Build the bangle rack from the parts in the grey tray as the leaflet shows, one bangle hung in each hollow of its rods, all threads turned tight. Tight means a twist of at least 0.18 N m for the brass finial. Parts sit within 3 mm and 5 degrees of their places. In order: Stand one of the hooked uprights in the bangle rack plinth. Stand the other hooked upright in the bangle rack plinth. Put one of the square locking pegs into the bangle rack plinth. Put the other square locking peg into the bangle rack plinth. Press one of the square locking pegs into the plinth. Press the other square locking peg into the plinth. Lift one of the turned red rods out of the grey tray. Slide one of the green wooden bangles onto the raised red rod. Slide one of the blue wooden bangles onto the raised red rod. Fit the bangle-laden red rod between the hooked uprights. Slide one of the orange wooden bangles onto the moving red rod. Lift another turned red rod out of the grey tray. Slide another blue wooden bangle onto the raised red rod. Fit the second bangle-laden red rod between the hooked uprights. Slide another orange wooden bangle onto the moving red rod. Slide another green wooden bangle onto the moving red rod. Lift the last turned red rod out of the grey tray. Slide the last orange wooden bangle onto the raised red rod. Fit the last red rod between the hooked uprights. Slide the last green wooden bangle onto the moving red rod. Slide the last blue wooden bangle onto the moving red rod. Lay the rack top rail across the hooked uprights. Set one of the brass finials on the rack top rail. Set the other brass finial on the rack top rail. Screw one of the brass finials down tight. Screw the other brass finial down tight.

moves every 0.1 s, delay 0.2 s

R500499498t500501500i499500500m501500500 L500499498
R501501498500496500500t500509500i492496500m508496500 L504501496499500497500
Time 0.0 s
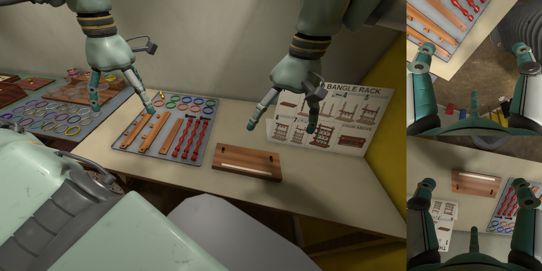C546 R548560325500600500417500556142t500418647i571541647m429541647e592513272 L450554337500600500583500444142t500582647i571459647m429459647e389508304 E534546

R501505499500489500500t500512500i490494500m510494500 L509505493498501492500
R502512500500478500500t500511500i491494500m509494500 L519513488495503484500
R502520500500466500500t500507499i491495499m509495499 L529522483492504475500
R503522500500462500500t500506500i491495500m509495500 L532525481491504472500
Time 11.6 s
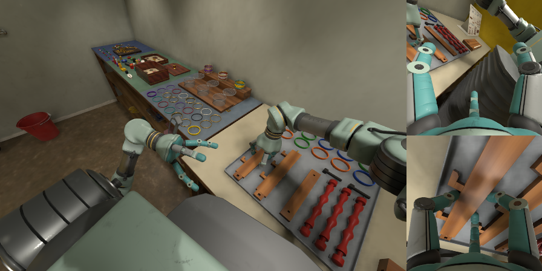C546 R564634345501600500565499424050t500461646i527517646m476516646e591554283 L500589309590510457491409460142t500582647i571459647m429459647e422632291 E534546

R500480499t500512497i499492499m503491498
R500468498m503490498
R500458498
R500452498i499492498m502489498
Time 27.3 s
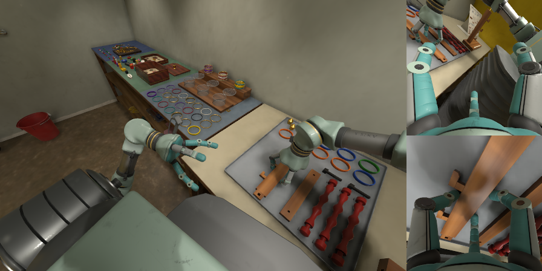C546 R580634326500600500565500424060t500460647i534519647m470518647e610545269 L500589309590510457491409460142t500582647i571459647m429459647e422632291 E534546

R500493498i491493497
R500486498t500512497m507492497
R500474499i498493499m504491498
R500464499m503491498
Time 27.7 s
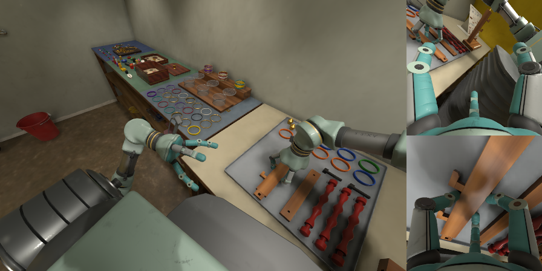C546 R580633326500600500565500424049t500462646i525517645m477517645e610545269 L500589309590510457491409460142t500582647i571459647m429459647e422632291 E534546

R500456499
R500452497i498492499m502490498
R501449494501501501500
R501446488501501502500
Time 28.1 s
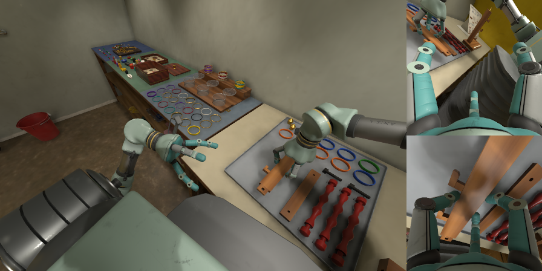C546 R580621326500600500565500424049t500462646i525517645m477517645e610538267 L500589309590510457491409460142t500582647i571459647m429459647e422632291 E534546

R502441479503503503500i500492499m501490498
R502436471504504504500
R502433465505505505500
R502431463505505505500
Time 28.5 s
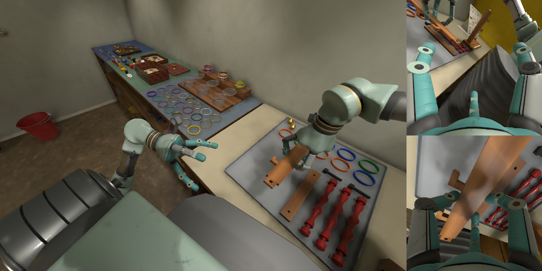C546 R581601321498600502563503423049t500461646i525516645m476516645e613526261 L500589309590510457491409460142t500582647i571459647m429459647e422632291 E534546

R502431462505505505500i501492499m500490499
R502431462505505505500
R502431461505505506500
R502431461505505506500e505473450
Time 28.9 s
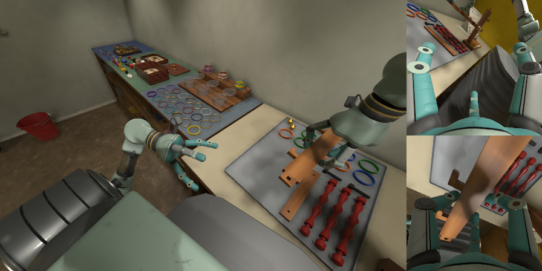C546 R581577309492599509558512419049t500461647i525516645m476516645e619514244 L500589309590510457491409460142t500582647i571459647m429459647e422632291 E534546

R502431462505506506500
R502432462505505505500
R501434463505505505500
R501439466505505505500
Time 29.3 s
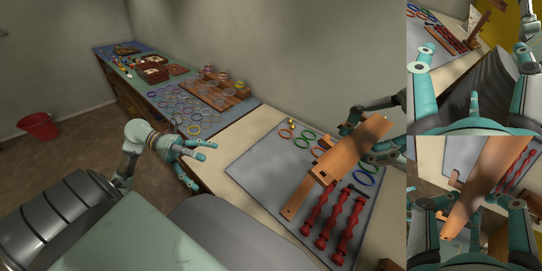C546 R582553296486598517551521417049t500461647i525516645m476516645e621504226 L500589309590510457491409460142t500582647i571459647m429459647e422632291 E534546

R501451473504504504500
R501465480
R500480489501501501500
hold
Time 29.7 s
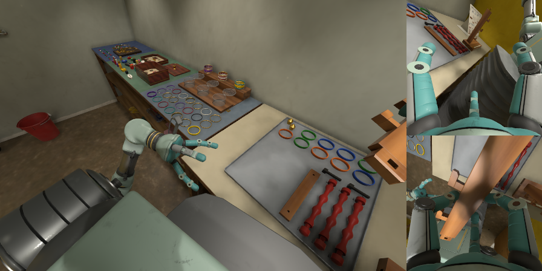C546 R582533285482596523545529416049t500461647i525516645m476516645e621499211 L500589309590510457491409460142t500582647i571459647m429459647e422632291 E534546

hold
hold
R500499499
hold
B498493500
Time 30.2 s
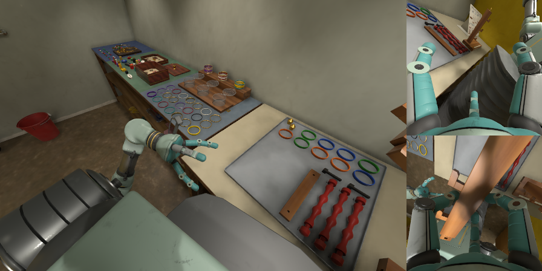C546 R582530283482595524545530415049t500461647i525516645m476516645e620497209 L500589309590510457491409460142t500582647i571459647m429459647e422632291 E534546

B495482500
B491469500
B488458499
B486448499
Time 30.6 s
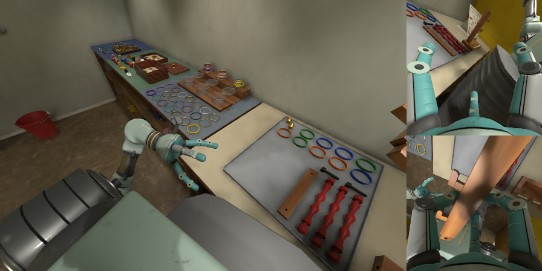C547 R583530283482596523545529415049t500461647i525516645m476516645e621497208 L501590308590510457491408461142t500582647i571459647m429459647e422632291 E534546

B484442500
B483438500
B483438499
B484440499
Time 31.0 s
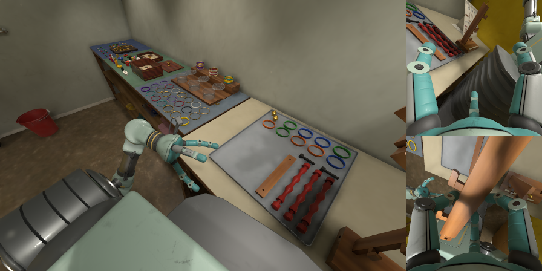C546 R583530283482595524544530415049t500461647i525516645m476516645e618498211 L500589309590510457491409460142t500582647i571459647m429459647e420632294 E534546

B485446500
B487454500
B490464500
B493476500
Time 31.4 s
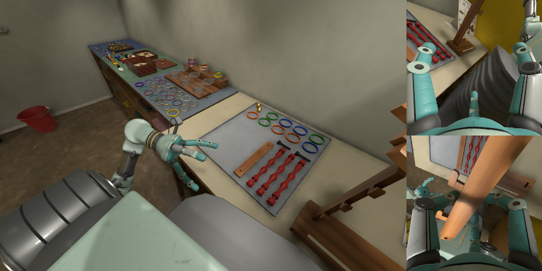C546 R582530284481595524544530416049t500461647i525516645m476516645e617497212 L500589309590511457492409460142t500582647i571459647m429459647e419632294 E534546

B497489500
hold
hold
hold
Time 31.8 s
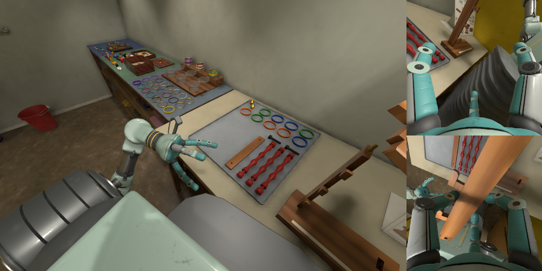C546 R582530284481595524544530416049t500461647i525516645m476516645e619497211 L500589310590510457492409460142t500582647i571459647m429459647e420632293 E534546

hold
hold
hold
hold
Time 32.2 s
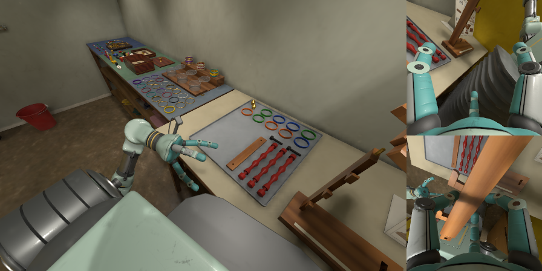C546 R583530283482595524545529415049t500461647i525516645m476516645e620497209 L500589309590510457491409460142t500582647i571459647m429459647e422632291 E534546

hold
Ri502492499m502490498
E486501
E459502
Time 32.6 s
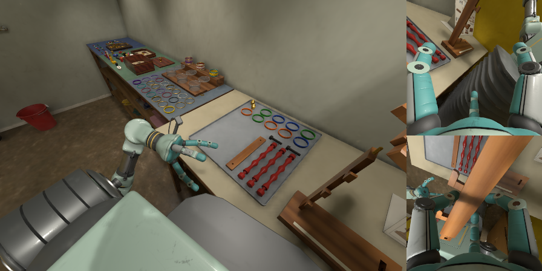C546 R583530283482595524545530415049t500461647i526516645m476516645e620497209 L500589309590510457491409460142t500582647i571459647m429459647e422632291 E534546

E424504
E394505
E377506
E378506
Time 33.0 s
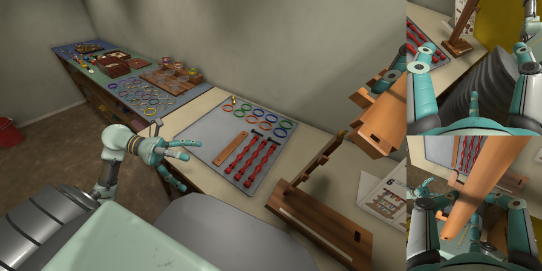C547 R571530298478595520560530425049t500461647i526516645m476516645e622497232 L485589308596510475499409459142t500582647i571459647m429459647e411632275 E523546

E397505
E430504
hold
hold
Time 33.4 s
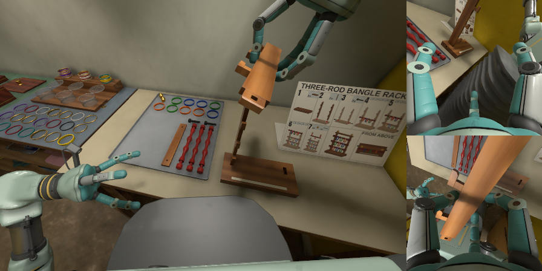C548 R530529324471595507588529462049t500461647i526516645m476516645e606497290 L450589292597510523518409464142t500582647i571459647m429459647e400631229 E495548

hold
hold
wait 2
R503500499496505501500
R507502500491511502500
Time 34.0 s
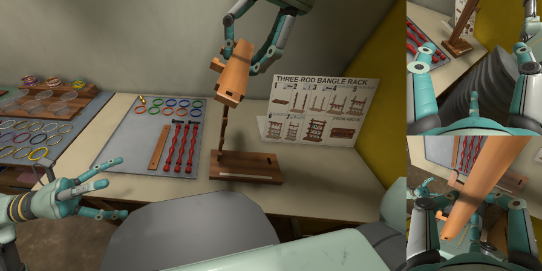C549 R522529326470595504591529470049t500461647i526516645m476516645e601497299 L445589288594510532521409465142t500582647i571459647m429459647e401631220 E490548

R512506502482521504500
R516509504475529506500
R520511505469535507500
R522512505466538507500
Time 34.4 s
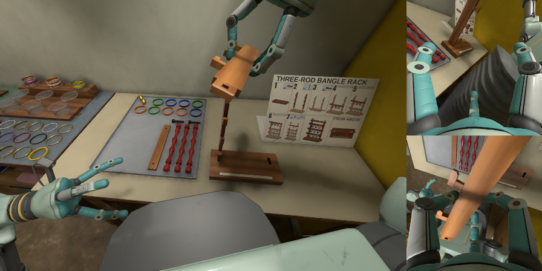C549 R524530326469595498586528457049t500461647i526515645m477516645e602499300 L445589288594510532521409465142t500582647i571459647m429459647e401631220 E490548

R523513505465540507500
R522512504465540507500e527529494
R521511503465540508500
R520509502465540508500m500491498
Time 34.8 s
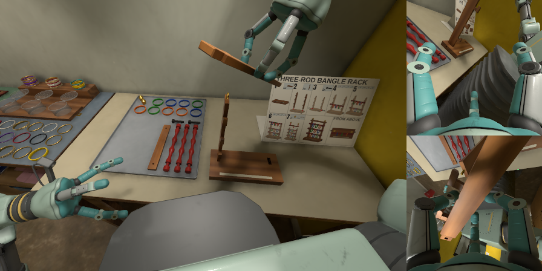C549 R531535328455587479554507416049t500461647i526515645m477515645e610508301 L445589288594510532521409465142t500582647i571459647m429459647e401631220 E490548

R519508501465541507500
R518506501465541507500
R516502499465540507500
R514497497464540507500
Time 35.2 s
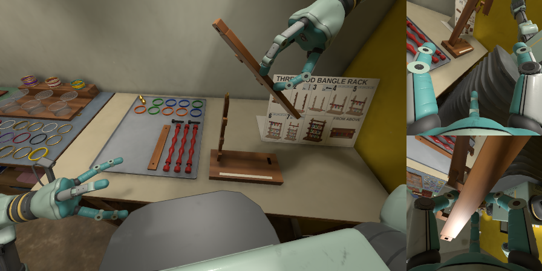C549 R537538329434570472509470405049t500460647i526515645m477515645e620520296 L445589287594510532522409465142t500582647i571459647m429459647e401631220 E490548

R511491494463539507500
R509487492461537507500
R509487491459534508500
R511493492457531508500
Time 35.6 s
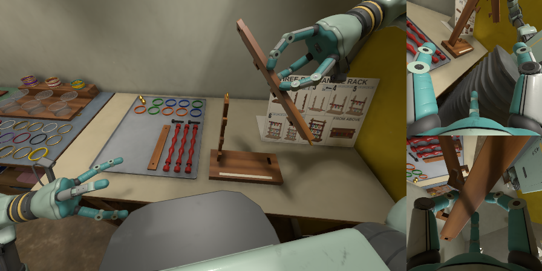C549 R542538329417553483471432433049t500460647i526515645m477515645e630530286 L445589288594510532522409465142t500582647i571459647m429459647e400631220 E490548

R515503495455527510500
R520515498453524511500
R524527501451521512500
R527536503450519513500
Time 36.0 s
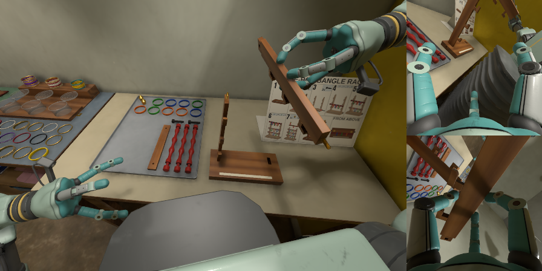C549 R546535327407537495463408490049t500460647i526515645m477515645e637539276 L445589288594510532521409465142t500582647i571459647m429459647e401631220 E490548

R528544504450516513500
R529551506450513513500
R529556507449510512500
R529560508449508512500
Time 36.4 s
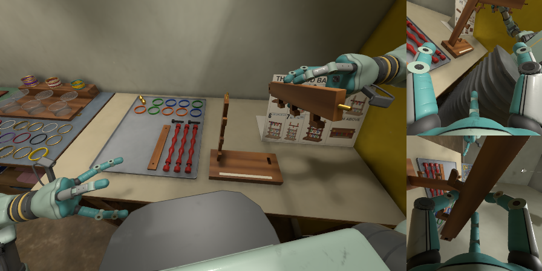C549 R555547329402520500483417553049t500460647i526515645m477515645e641550266 L445589288594510532522409465142t500582647i571459647m429459647e400631220 E490548

R528561508451507512500
R525560508455506511500
R519553505465505508500
R512545503476503505500
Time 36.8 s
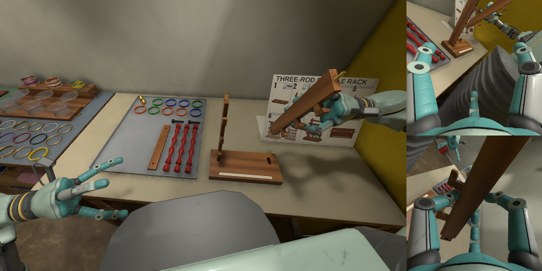C549 R565568332400505504501463593049t500460647i526515645m477515645e642555262 L445589288594510532522409465142t500582647i571459647m429459647e400631220 E490548

R506532501488502502500
R501521500495501501500
R499510499
R499503498
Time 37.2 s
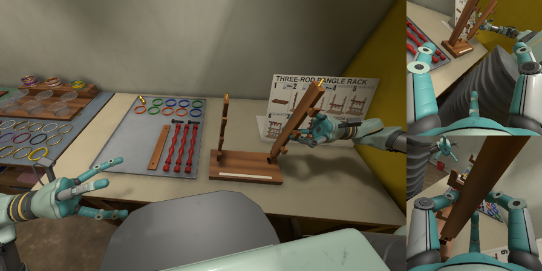C549 R571585334400499508508498600049t500460647i526515645m477515645e641555267 L445589288594510532522409465142t500582647i571459647m429459647e400631220 E490548

hold
hold
hold
hold
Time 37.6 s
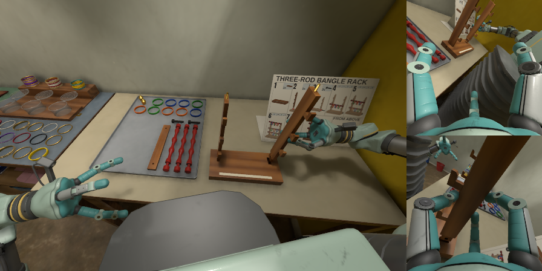C549 R571588334400498508508499600049t500460647i526515645m477515645e640555268 L445589288594510532522409465142t500582647i571459647m429459647e400631220 E490548

hold
R498498499
R497497499
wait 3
R499502499499500500500
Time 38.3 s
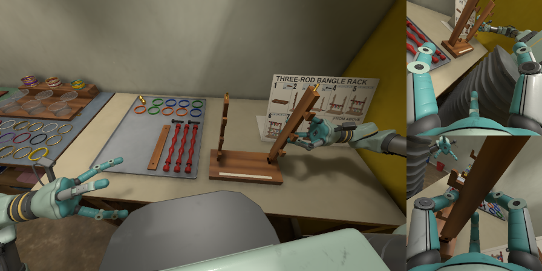C549 R571588334400499508508499600049t500460647i526515645m477515645e640555268 L445589288594510532522409465142t500582647i571459647m429459647e400631220 E490548

R499506499498500500500
R499508499
R499508499
R499508499
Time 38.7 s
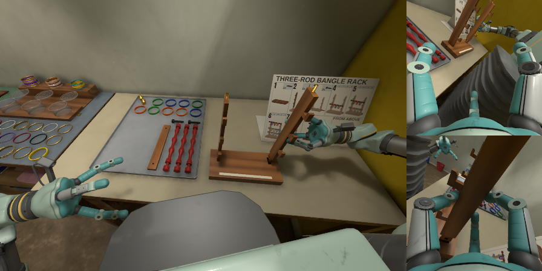C549 R571589334400499508508500600049t500460647i526515645m477515645e640555269 L445589288594510532522409465142t500582647i571459647m429459647e400631220 E490548

R500508499
R500510499
R499512499e496504507
R499512499e496506507
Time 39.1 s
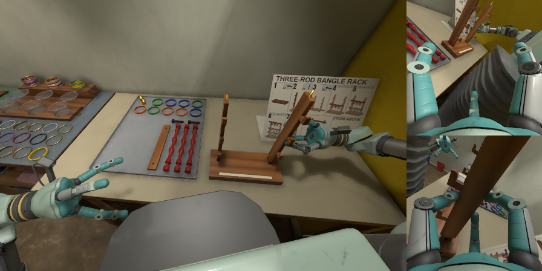C549 R571593334400499508508501600049t500460647i526515645m477515645e640555271 L445589288594510532522409465142t500582647i571459647m429459647e400631220 E490548

R499510499e498505506
hold
R499501499500500500500
hold
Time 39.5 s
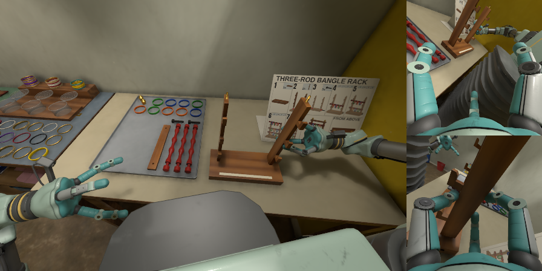C549 R571597334400499508508501600049t500460647i526515645m477515645e639556273 L445588288594510532522409465142t500582647i571459647m429459647e400631220 E490548

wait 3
Rt500507499i500497500m500496500 Lt500492500i493504500m507504500
Rt500501500i499500500m500500501 Lt500488500i489506500m511506500
Rt500499500i501501500m499501500 Lt500489500i490506500m510506500
Rt500497500i503501500m497501500 Lt500492500i491505500m509505500
Rt500496500i504501500m496501500 Lt500494500i490506500m510506500
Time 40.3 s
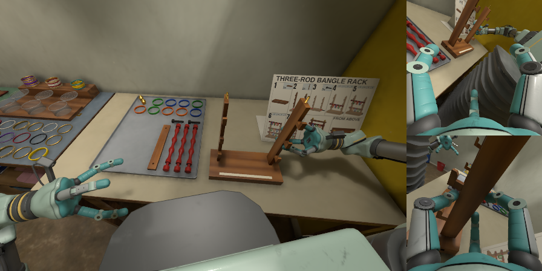C549 R571597334400499508508501600050t500460647i526516645m477516645e639557273 L445588288594510532522409465133t500574647i564463647m436463647e400631220 E490548

Rt500492500i511505501m487506501 Lt500495500i490506500m510506500
Rt500494500i511506501m487506501 Lt500494500i491505500m509505500
R500499498t500499500m489505501 L499497499t500493500i490506500m510506500
R505499498i505503500m494502500 L495489499t500492500i490506500m510506500
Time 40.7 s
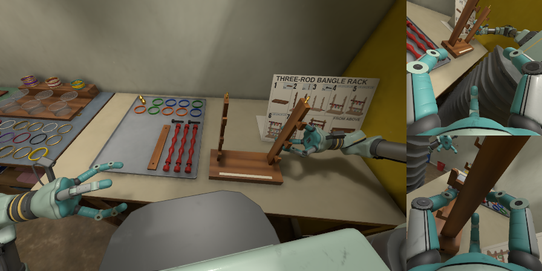C549 R571598334400499508508501600061t500454647i531518646m472519646e639556273 L445588288594510532522409465108t500565647i552470647m448470647e400631220 E490548

R512499498 L491478500t500492500i490506500m510506500
R522499497m498500500 L485459500t500491500i490506500m510506500
R528499496 L481443500t500491500i490506500m510506500
R527498497 L481430497t500492500i489506500m511506500e464468553
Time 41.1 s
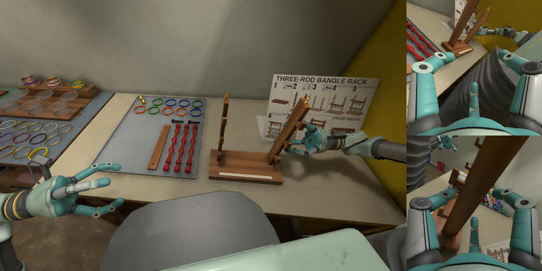C549 R573598334400499508508501600076t500453647i540523646m461523646e639557273 L444585288594510532522409465084t500555647i541477647m459477647e398630223 E490548

R521498497 L484426494499500500500t500489500i489506500m511506500e463460556
R512498498 L492430495495500499500t500488500i489506500m511506500
L499441500488500498500t500487500i495503500m505503500
L506460514475500496500t500487499i495503499m505503499
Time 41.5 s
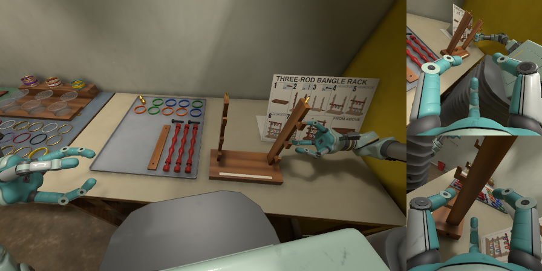C549 R582598333400499508508501600077t500453647i540523646m460523646e639557272 L437563288594511532522409466057t500544647i528484647m472484647e386620239 E490548

L511479528462499494500t500487499i496502499m504502499
L517495540452498494500t500497499i493504498m507504498e493472533
L521505546447497495500t500491496i484509493m516510493e500478535
L524513547445495497500t500499500i499501500m501501500e505479537
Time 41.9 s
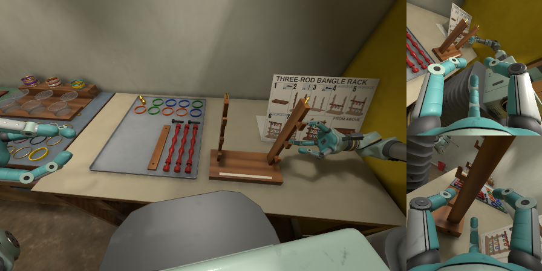C549 R583598333400499508508501600077t500453647i540523646m460523646e639557272 L439547292595516528519402491035t500527646i521488647m479488647e376604254 E490548

L526518546444492500500t500490497i492505496m508505496e508480536
L528523543444489504500t500502502i508496503m492495503e510480536
L528525542445486507500t500500501i500500501m500499500e513480537
L526530540447483509500t500503502i507496503m493496503
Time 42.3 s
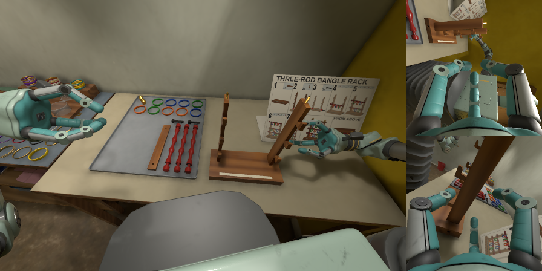C549 R583598333400499508508501600077t500453647i540523646m460523646e639557271 L447551308594528518514417555018t500521645i513493644m487493644e377596266 E490548

L523533538449480511500
L520537536451476514500m496498502
L516539534452473517500
L510541532455470519500
